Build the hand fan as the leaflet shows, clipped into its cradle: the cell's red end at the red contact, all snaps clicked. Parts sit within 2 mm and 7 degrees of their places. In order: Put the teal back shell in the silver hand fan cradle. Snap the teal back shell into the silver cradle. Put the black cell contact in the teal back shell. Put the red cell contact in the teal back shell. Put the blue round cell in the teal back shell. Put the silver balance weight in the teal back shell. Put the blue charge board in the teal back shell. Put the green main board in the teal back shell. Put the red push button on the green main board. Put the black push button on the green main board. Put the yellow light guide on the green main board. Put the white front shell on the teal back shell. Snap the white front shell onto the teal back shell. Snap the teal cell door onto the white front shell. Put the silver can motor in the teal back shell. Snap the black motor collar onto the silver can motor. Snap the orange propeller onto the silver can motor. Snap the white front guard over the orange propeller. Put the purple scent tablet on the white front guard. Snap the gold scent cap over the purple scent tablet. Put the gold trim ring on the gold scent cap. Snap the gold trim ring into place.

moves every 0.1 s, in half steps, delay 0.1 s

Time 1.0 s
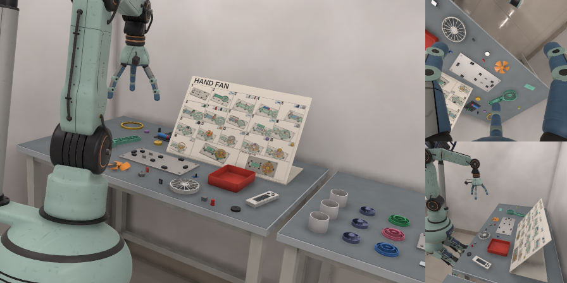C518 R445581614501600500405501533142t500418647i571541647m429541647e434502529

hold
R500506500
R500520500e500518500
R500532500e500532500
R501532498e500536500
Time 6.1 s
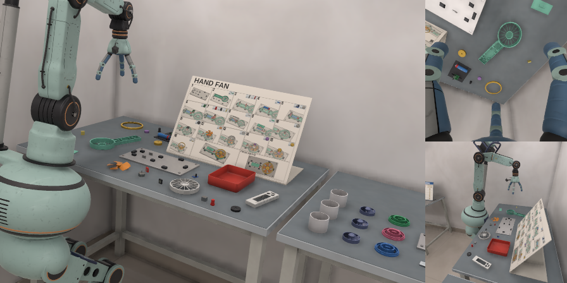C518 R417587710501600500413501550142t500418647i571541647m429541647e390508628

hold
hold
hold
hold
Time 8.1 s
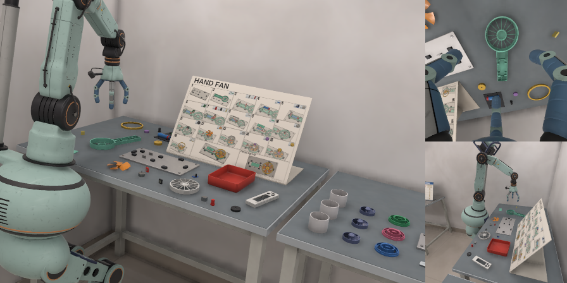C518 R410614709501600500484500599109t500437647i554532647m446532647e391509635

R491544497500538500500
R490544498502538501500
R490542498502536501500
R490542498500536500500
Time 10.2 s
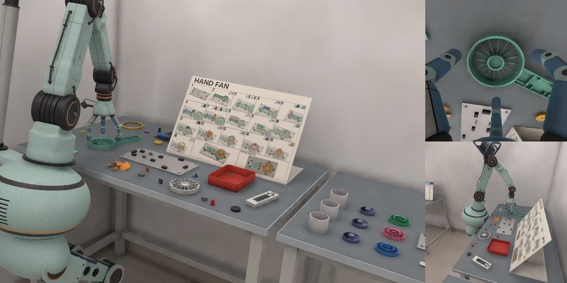C518 R403649708500600500572500569111t500436647i555532647m445532647e396516657

R497518501
R499514502
R500512500
R500508500
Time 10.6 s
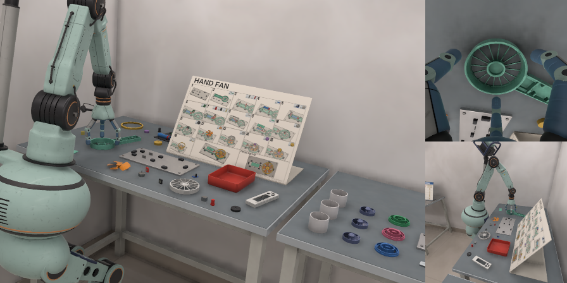C518 R402653708500600500572500570111t500436647i555532647m445532647e397517661

R500504500
hold
hold
Rt500507500i495497500m505497500
Rt500513500i490494500m510494500
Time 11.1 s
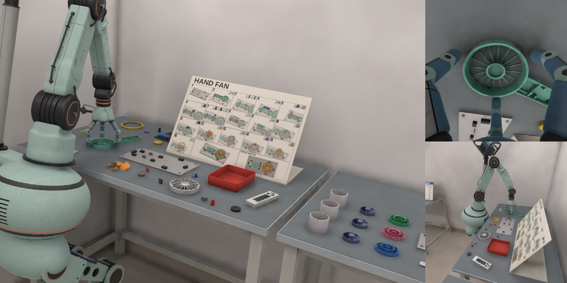C518 R402654708500600500572500570111t500436647i555532647m445532647e397518662

Ri490494500m510494500
Ri496497500m504497500
Rt500496500m503498500
Rt500501500i491495500m509494500
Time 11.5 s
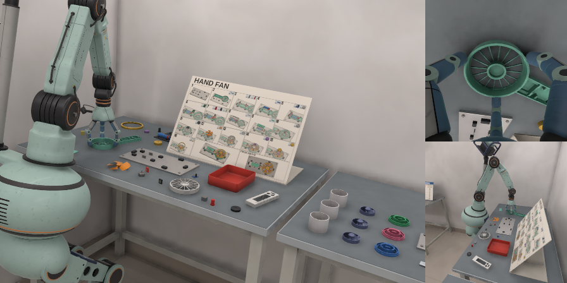C518 R402654708500600500572500570096t500445647i549529647m451529647e397518662

Rt500506500i485491499m515491499
Rt500510500
Ri486493499
hold
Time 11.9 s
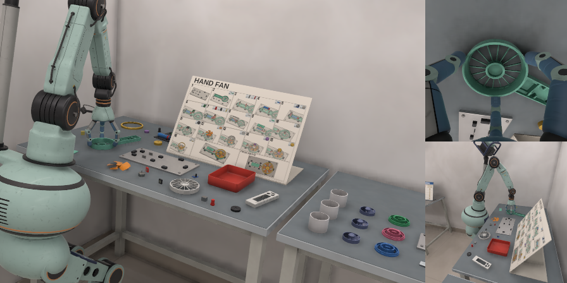C518 R402654708500600500572500570095t500443647i548527647m452527647e397518662

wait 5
R500498500
R500494500
R500490500
R500484500
R500482500
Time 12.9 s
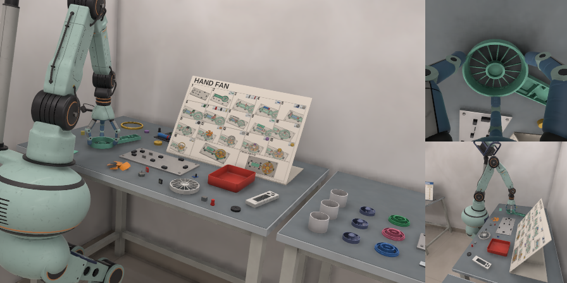C518 R402653708500600500572500570095t500443647i548527647m452527647e397517661

R500482500
R500484500
R500490500
R500496500i487492499m513492499
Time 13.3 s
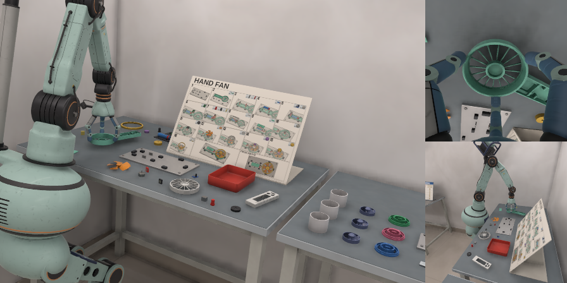C518 R402649708500600500572500569095t500443647i548527647m452527647e396516657

hold
hold
R508494495500494500500
R519488490500488500500
R527488484500480500500
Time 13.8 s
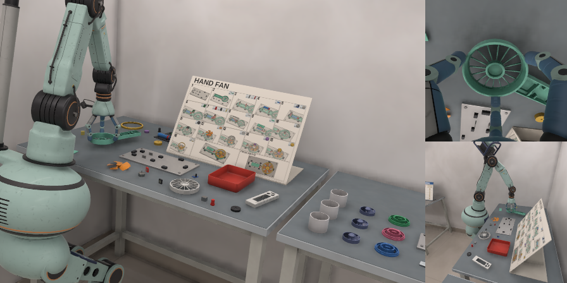C518 R403648707500600500571500571095t500443647i548526647m452527647e396515656

R537490481500470500500
R544492478500466500500
R549492475501464498500
R550494473501462498500
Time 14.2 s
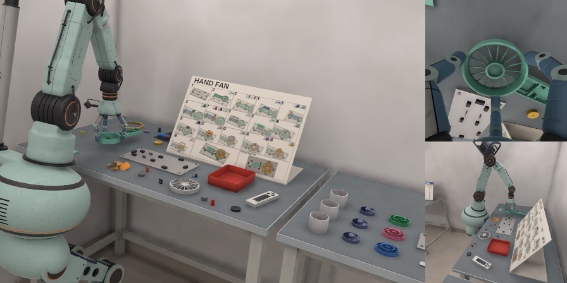C518 R411646703500600500555500583095t500443647i548526647m452526647e397514652

R553494472500462500500
R555496471500464500500
R554496473501464498500
R553496472499462497500
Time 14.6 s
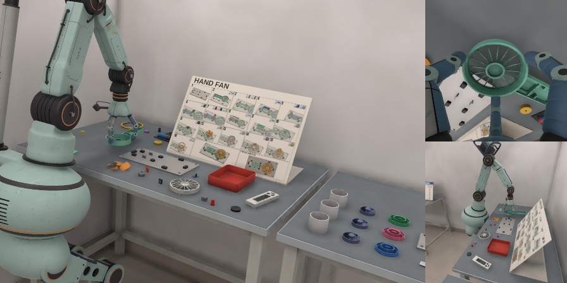C518 R422645697499600500530500595095t500443647i548526647m452526647e399513649

R555496471499462497500
R555498471498464499500m512491499
R556498469500464500500
R555500471501462498500
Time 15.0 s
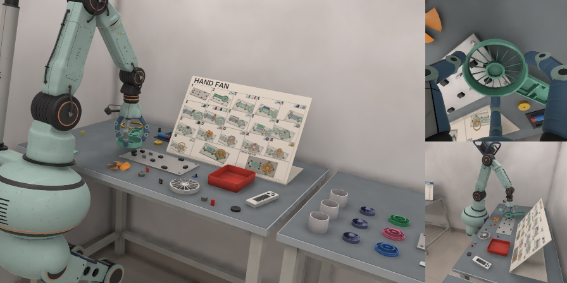C518 R434644691500600500503500600095t500443647i548526647m452526647e401513648

R557500472499462497500
R557500472499464497500
R555500471501464498500
R555500471501462498500
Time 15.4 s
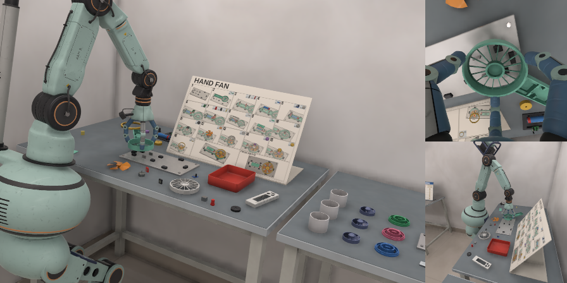C518 R446644685500600500476500597095t500443647i547526647m452526647e404514648

R555500471498462499500
R555502471498464499500i488492499
R554502473499464497500
R553502472501464498500
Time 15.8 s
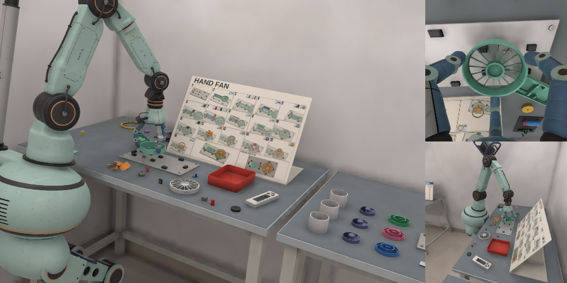C518 R458644678500600500450500586095t500443647i548526647m452526647e409516649

R553504472501462498500
R553504472499462497500
R547506475498464499500
R542506477500468500500
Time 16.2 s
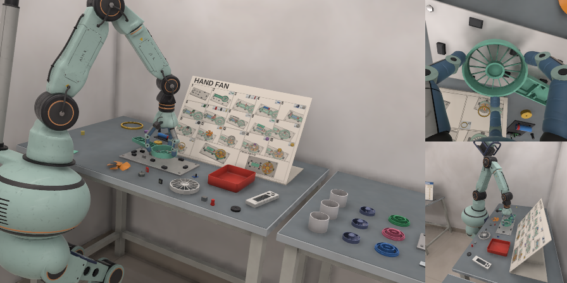C518 R469645672500600500428500569095t500443647i548526647m452526647e415518649

R535508481501472498500
R526510486499480497500
R518510492498488499500
R510506497500494500500
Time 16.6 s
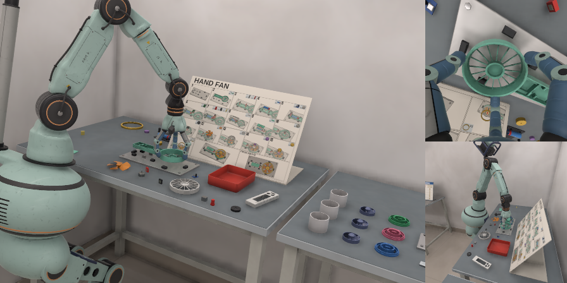C518 R477647668500600500415500553095t500443647i548526647m452526647e421520649

hold
hold
R495502496i489491499m513492499
R494504494499500497500
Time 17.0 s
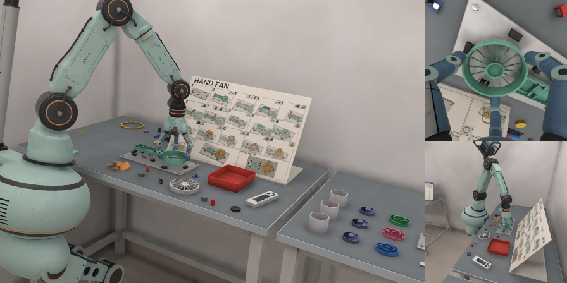C518 R478648667500600500414500550095t500443647i548526647m452526647e422521649

R495504496
R498504499
R500508500
R500512500
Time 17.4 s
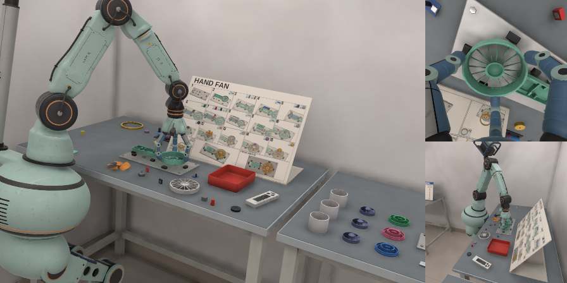C518 R477649667502600499414502550095t500442647i548525647m452526647e421520649

R498514499
R498512499
R500508500
hold
